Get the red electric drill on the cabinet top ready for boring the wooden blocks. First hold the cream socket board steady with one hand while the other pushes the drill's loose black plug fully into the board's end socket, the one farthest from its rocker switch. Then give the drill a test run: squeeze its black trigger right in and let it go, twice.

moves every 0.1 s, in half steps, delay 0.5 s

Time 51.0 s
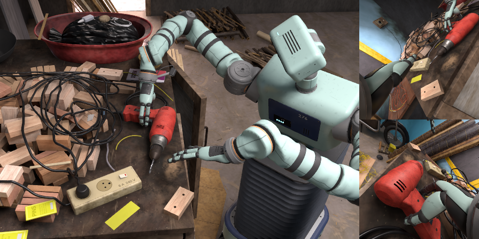C540 R480706502500600498481498402065t512502605i517581607m504579606e512664593 L521687421481598504596519482024t547413563i523380581m504371586e617677403

Rt500499500i500502500
R501496502t500500501m500501500
Rt500501501m500501500
Rt500496500i499499500m500505500
Rt500495499i499501500m499508500
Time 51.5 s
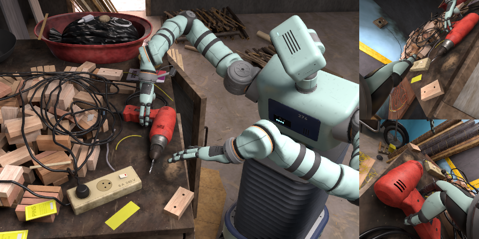C540 R480706502500600498481498402066t512501605i518581607m504579606e512664593 L521687421481598504596519482024t547413563i523380581m504371586e617677403

Rt500495498i499503499
Rt500496499i499503499m500502500
Ri500504498
Rt500499500i500502499
Rt500501501
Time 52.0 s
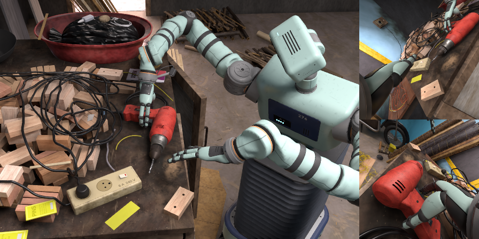C540 R480706502500600499481499402078t513494604i518585606m504585606e512664593 L521687421481598504596519482024t547413563i523380581m504371586e618677403

hold
hold
Ri501503499
hold
Ri501504498
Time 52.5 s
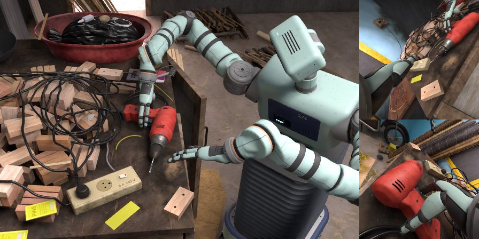C540 R480706502500600499481499402080t512488603i517588605m504590606e512664593 L521687421481598504596519482024t547413563i523380581m504371586e618677403

Ri500502499
hold
hold
hold
Rt500510501i500501500m500495499
